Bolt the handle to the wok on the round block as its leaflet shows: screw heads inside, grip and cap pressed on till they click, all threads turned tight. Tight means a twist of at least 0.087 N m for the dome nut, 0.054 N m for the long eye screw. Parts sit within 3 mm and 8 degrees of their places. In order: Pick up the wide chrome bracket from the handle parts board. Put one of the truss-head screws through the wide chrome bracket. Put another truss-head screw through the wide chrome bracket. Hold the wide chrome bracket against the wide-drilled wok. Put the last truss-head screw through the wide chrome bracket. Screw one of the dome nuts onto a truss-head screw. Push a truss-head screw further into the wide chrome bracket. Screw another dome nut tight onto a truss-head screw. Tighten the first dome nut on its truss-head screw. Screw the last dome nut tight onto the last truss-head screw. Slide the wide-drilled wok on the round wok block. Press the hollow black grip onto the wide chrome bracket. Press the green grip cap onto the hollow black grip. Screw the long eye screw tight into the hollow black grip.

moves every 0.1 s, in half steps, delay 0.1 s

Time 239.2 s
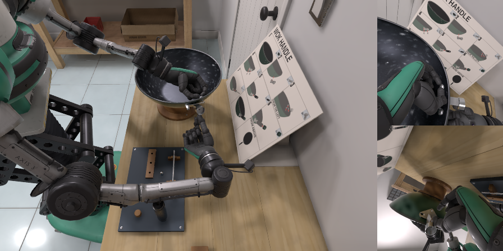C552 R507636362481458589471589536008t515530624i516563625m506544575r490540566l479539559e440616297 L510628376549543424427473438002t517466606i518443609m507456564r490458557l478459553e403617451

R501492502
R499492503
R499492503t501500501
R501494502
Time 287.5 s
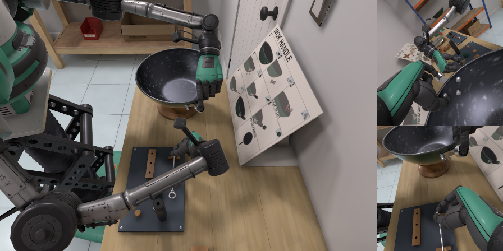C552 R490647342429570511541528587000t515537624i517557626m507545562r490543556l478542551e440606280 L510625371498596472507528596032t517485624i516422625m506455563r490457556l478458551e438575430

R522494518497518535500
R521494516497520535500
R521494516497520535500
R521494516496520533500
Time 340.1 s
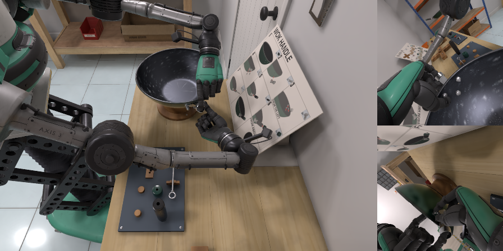C552 R512631372450457576487590542000t510538625i521554626m507545570r490542562l479540556e460600314 L510625371498596472507528596032t517485624i516422625m506455563r490457556l478458551e438575430

Rt509512495i498490495
hold
Rt508513495
Rt503500500i498501501
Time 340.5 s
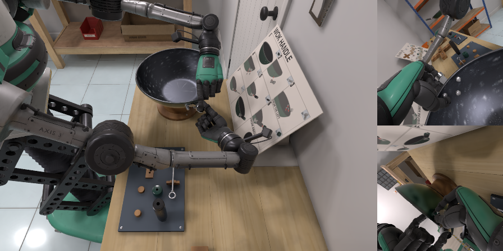C552 R512631373450457576487590542000t513536625i518556625m507545570r490542562l479540556e459600314 L510625371498596472507528596032t517485624i516422625m506455563r490457556l478458551e438575430

Rt503497500i498504501
Rt502496500i498505500
Rt499497499i501504499
Rt494499500i506501500
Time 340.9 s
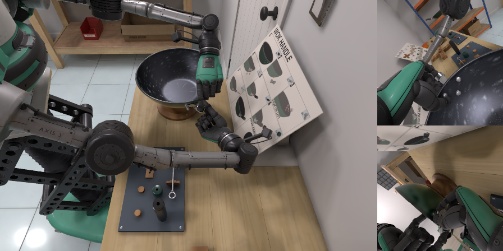C552 R512631372450457576487590542004t516534625i516559626m507545570r490542562l479540556e460600314 L510625371498596472507528596032t517485624i516422625m506455563r490457556l478458551e438575430

Rt490503500i510497500
Rt489506500i510494500
Rt494508500i505494500
Rt502509499i499492498
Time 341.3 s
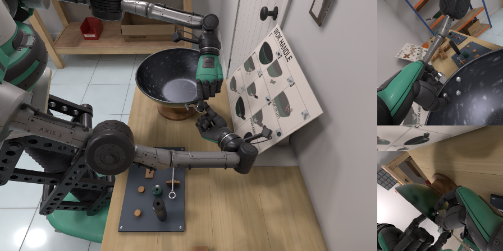C552 R512631372450457576487590542002t506534625i525558626m507545570r490542562l479540556e460600314 L510625371498596472507528596032t517485624i516422625m506455563r490457556l478458551e438575430

Rt508512498i495489497
Rt510511498i494489496
Rt510506499i496494498
Rt510506499
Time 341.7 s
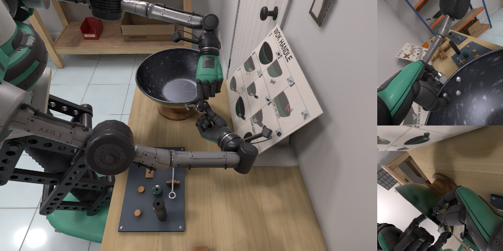C552 R512631372451457576487590542000t507540625i523552625m507545570r490542562l479540556e460600314 L510625371498596472507528596032t517485624i516422625m506455563r490457556l478458551e438575430

Rt510508498i497493497
Rt510509497i497492496
Rt509511496
Rt509512495i498490495
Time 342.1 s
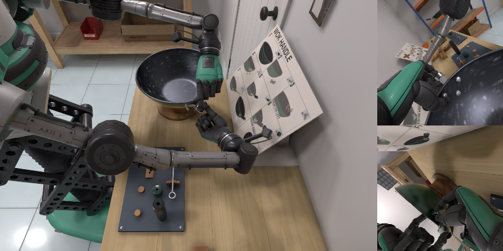C552 R512631372450457576487590542000t511537625i520555626m507545570r490542562l479540556e460600314 L510625371498596472507528596032t517485624i516422625m506455563r490457556l478458551e438575430

hold
Ri498489496
hold
Rt503498500i498503500
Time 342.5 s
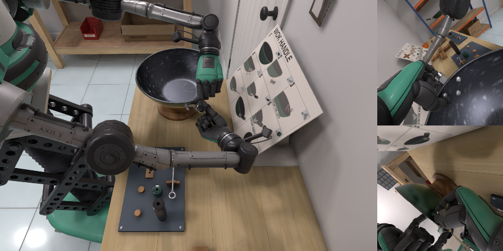C552 R512631373450457576487590542000t513536625i518556625m507545570r490542562l479540556e459600314 L510625371498596472507528596032t517485624i516422625m506455563r490457556l478458551e438575430

Rt502496500i499505500
Rt500496500i500505500
Rt496498500i504503500
Rt491502500i509499500
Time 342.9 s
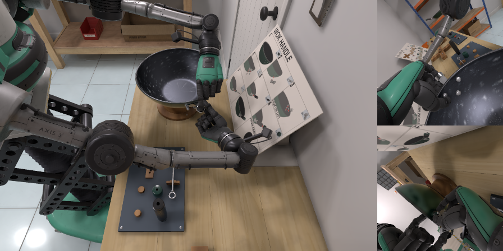C552 R512631372450457576487590542005t516533625i516560625m507545570r490542562l479540556e460600314 L510625371498596472507528596032t517485624i516422625m506455563r490457556l478458551e438575430

Rt489506500i511495500
Rt492507500i507494500
Rt499508499i501493499
Rt506510498i496490497
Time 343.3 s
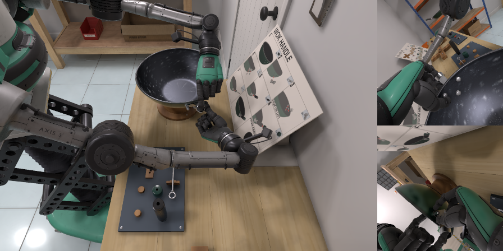C552 R512631372451457576487590542000t505536626i527557626m507545570r490542562l479540556e460600314 L510625371498596472507528596032t517485624i516422625m506455563r490457556l478458551e438575430

Rt509512497i494488496
Rt511506499i496493498
hold
Rt510507498i497493497
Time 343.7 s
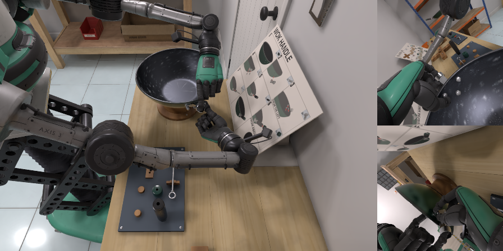C552 R512631372451457576487590542000t507540625i523552625m507545570r490542562l479540556e460600314 L510625371498596472507528596032t517485624i516422625m506455563r490457556l478458551e438575430

hold
Rt509510497i496492496
Rt509511496i497491496
hold
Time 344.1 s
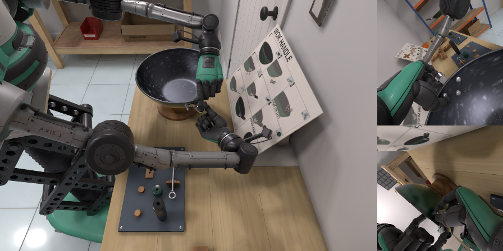C552 R512631372451457576487590542000t510537625i520555626m507545570r490542562l479540556e460600314 L510625371498596472507528596032t517485624i516422625m506455563r490457556l478458551e438575430

Rt508513495
Rt508514495
Rt504499500i498502500
Rt503496500i497505500
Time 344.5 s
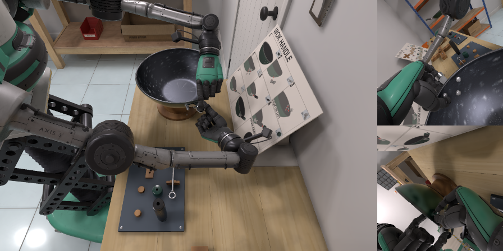C552 R512631372450457576487590542000t513536625i518555626m507545570r490542562l479540556e460600314 L510625371498596472507528596032t517485624i516422625m506455563r490457556l478458551e438575430

Rt503496500i498505500
Rt498497500i502503500
Rt493500500i507500500
Rt489504500i510496500
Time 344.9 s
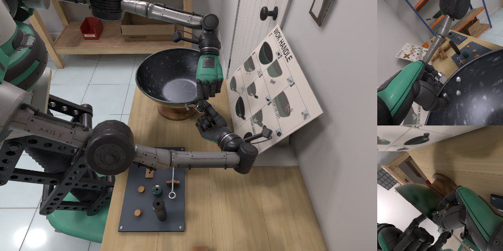C552 R512631372450457576487590542006t516532625i516560626m507545570r490542562l479540556e460600314 L510625371498596472507528596032t517485624i516422625m506455563r490457556l478458551e438575430

Rt490507500i509494500
Rt496508499i504494499
Rt504510499i498491498
Rt508512498i494489497
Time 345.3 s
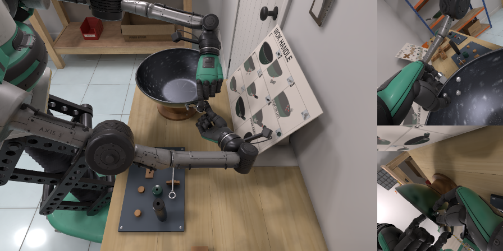C552 R512631372451457576487590542000t505537626i527555626m507545570r490542562l479540556e460600314 L510625371498596472507528596032t517485624i516422625m506455563r490457556l478458551e438575430

Rt511507499i495492498
hold
Ri498494497
Ri498493497
